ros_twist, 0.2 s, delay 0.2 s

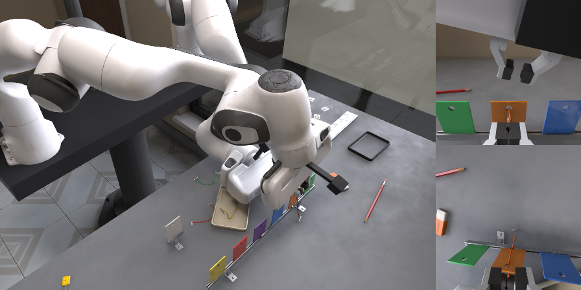R 864 -86 918, 21 21 -96, -6 -97 -22, 12. L 817 -73 874, 100 -6 -4, -6 -100 0, 1. Camera 1052 -575 1458, -51 57 -65, 75 66 0

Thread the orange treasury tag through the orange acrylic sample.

right_twist: {linear: {x: -0.021, y: -0.172, z: 0.122}, angular: {x: 0.00, y: 0.00, z: 0.00}}
right_gripper: {position: 0.012}
left_twist: {linear: {x: -0.033, y: 0.004, z: -0.027}, angular: {x: 0.03, y: 0.53, z: 0.02}}
left_gripper: {position: 0.000}
